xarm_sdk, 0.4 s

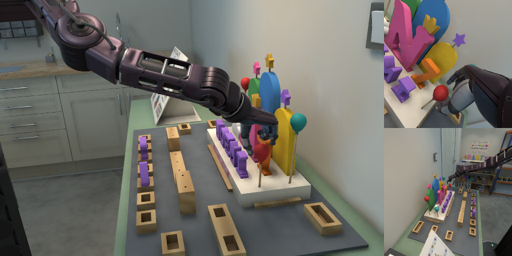R 433 -576 153, 17 -3 -98, 97 -18 18, 31, tips 12 9 104, 13 69 105, 6 37 61, -9 35 54, -18 34 48. Base. Camera -62 -1059 463, 51 79 -36, 83 -56 -6
arm.set_servo_cartesian([433.3, -575.9, 152.7, 169.8, 0.1, 79.4])
arm.set_gripper_position(330)
arm.move_thumb(12.2, 9.1, 104.1)
arm.move_index(12.9, 69.3, 104.9)
arm.move_middle(5.6, 36.7, 61.3)
arm.move_ring(-8.8, 34.6, 53.8)
arm.move_little(-18.5, 33.8, 48.0)
base.move(0.0, 0.0, 0.0)

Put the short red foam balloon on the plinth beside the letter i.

arm.set_servo_cartesian([406.9, -576.5, 217.4, 169.6, -0.2, 79.3])
arm.set_gripper_position(331)
arm.move_thumb(12.3, 9.3, 104.1)
arm.move_index(12.9, 69.2, 105.0)
arm.move_middle(5.6, 37.2, 61.1)
arm.move_ring(-8.8, 34.5, 55.0)
arm.move_little(-18.0, 33.8, 49.2)
